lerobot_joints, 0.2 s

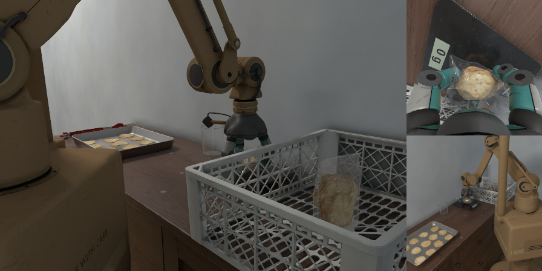R joints -43 46 151 0 90 -2, 415 358 54, 0 0 -100, 71 71 0, 66, tips 0 -37 119, 39 23 120, -41 24 120. Torso joints 118. Camera 407 -448 308, -12 97 -23, 99 11 -3
{"j1.pos": -42.9, "j2.pos": 46.1, "j3.pos": 151.0, "j4.pos": 0.0, "j5.pos": 90.0, "j6.pos": -2.1, "grip.pos": 50, "thumb_x.pos": 0.0, "thumb_y.pos": -37.3, "thumb_z.pos": 118.9, "index_x.pos": 39.1, "index_y.pos": 22.6, "index_z.pos": 119.8, "middle_x.pos": -41.0, "middle_y.pos": 23.7, "middle_z.pos": 120.0, "t1.pos": 118.1}

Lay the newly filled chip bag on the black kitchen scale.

{"j1.pos": -42.9, "j2.pos": 46.7, "j3.pos": 151.5, "j4.pos": -0.1, "j5.pos": 90.1, "j6.pos": -2.1, "grip.pos": 38, "thumb_x.pos": 0.0, "thumb_y.pos": -32.0, "thumb_z.pos": 117.2, "index_x.pos": 27.9, "index_y.pos": 15.8, "index_z.pos": 116.4, "middle_x.pos": -27.7, "middle_y.pos": 16.1, "middle_z.pos": 116.7, "t1.pos": 118.2}
